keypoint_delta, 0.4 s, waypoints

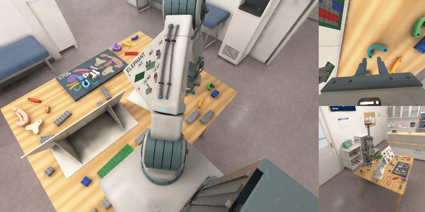R 166 736 566, 0 100 -1, 99 0 -10, 30. Base. Head -44 58. Camera 788, 0 85 53, 100 0 0

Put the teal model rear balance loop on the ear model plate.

R495519504499499499499499500 B500500500
